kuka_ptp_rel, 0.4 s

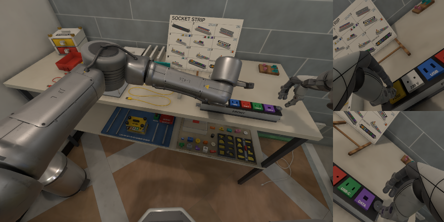R joints 26 107 -45 126 55 -43 67, 536 -512 959, 0 -1 -100, 98 -18 1, 28, tips 15 28 134, 25 73 136, 7 73 135, -11 43 71. L joints 92 9 -87 91 48 -76 95, 603 -239 930, 5 -1 -100, -97 25 -5, 0, tips 17 -42 134, 18 -61 135, 7 -49 67, -12 -46 60. Torso joints 672. Base. Camera 132 -6 1368, 66 -2 -75, -3 -100 0

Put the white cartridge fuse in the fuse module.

L: PTP_REL {A1 -0.15, A2 -0.03, A3 -0.09, A4 0.02, A5 -0.17, A6 0.03, A7 0.08}
L: GRIP(0.1)
L: SET_thumb({thumb_x 0.5, thumb_y -2.2, thumb_z -1.6})
L: SET_index({index_x 0.4, index_y 2.1, index_z -1.5})
